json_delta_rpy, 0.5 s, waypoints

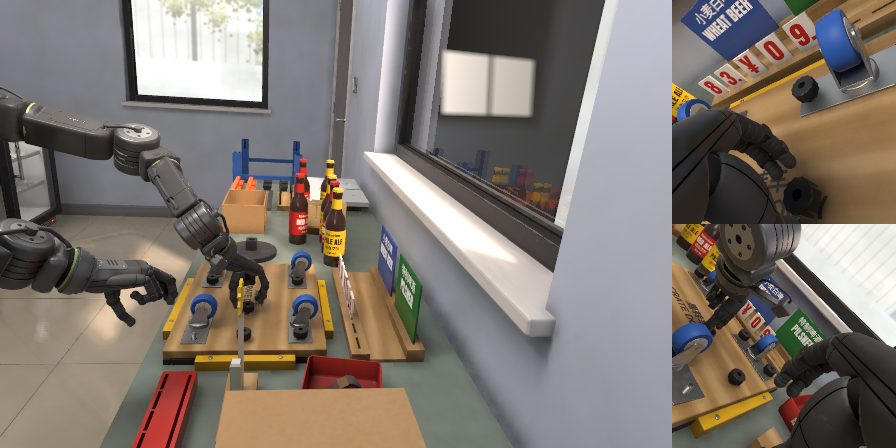R 492 -171 155, 33 19 -93, 80 46 38, 50, tips 13 8 105, 20 70 105, 6 71 105, -8 34 55, -18 33 50. L 632 32 60, 0 0 -100, -86 -51 0, 39, tips 12 -13 105, 20 -65 105, 5 -65 105, -9 -34 55, -18 -33 50. Base. Camera 690 -822 519, 13 94 -31, 99 -11 6

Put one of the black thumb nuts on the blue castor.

{"right": {"position": {"x": -0.1, "y": 0.1, "z": 0.1}, "thumb": {"thumb_x": 0.1, "thumb_y": -0.2, "thumb_z": 0.0}, "index": {"index_x": 0.0, "index_y": -0.3, "index_z": 0.0}, "middle": {"middle_x": 0.0, "middle_y": 0.2, "middle_z": 0.0}, "ring": {"ring_x": -0.1, "ring_y": 0.5, "ring_z": -0.4}, "little": {"little_x": 0.2, "little_y": 0.0, "little_z": 0.1}}, "left": {"position": {"x": -0.5, "y": -0.3, "z": -10.2}, "rotation": {"roll": -0.1, "pitch": -0.1, "yaw": 0.0}, "grip": 0.28, "thumb": {"thumb_x": 0.1, "thumb_y": -8.7, "thumb_z": 0.0}, "index": {"index_x": 0.0, "index_y": 9.7, "index_z": 0.0}, "middle": {"middle_x": 0.0, "middle_y": 9.7, "middle_z": 0.0}, "little": {"little_x": 0.2, "little_y": 0.0, "little_z": 0.1}}, "base": {"forward": 0.0, "left": 0.1, "turn_left": 0.0}}
